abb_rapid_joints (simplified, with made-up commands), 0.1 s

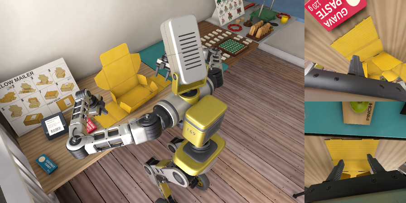R joints 66 60 -69 95 98 -81 107, 451 -252 819, -2 37 -93, -97 -24 -7, 70. L joints 74 63 -75 102 104 -79 80, 428 229 847, -4 -42 -91, 70 -66 27, 0. Torso joints 316. Base. Camera -350 577 1773, 51 -47 -72, -69 -73 -1
T_ROB_R: MoveAbsJ [66.3,60.0,-68.9,95.3,97.9,-80.7,107.0], v10, fine, tool0;
T_ROB_R: g_MoveTo 69.9;
T_ROB_L: MoveAbsJ [73.5,62.8,-75.1,101.9,104.1,-78.7,80.3], v10, fine, tool0;
T_ROB_L: g_MoveTo 0.0;
Set_torso [315.6];
Set_base [0.0,0.0,0.0];

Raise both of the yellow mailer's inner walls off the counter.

T_ROB_R: MoveAbsJ [67.6,60.8,-68.8,96.3,94.7,-85.5,87.1], v150, fine, tool0;
T_ROB_R: g_MoveTo 34.2;
T_ROB_L: MoveAbsJ [75.7,61.9,-77.3,103.6,93.1,-86.0,62.6], v200, fine, tool0;
Set_base [0.0,-0.1,0.0];
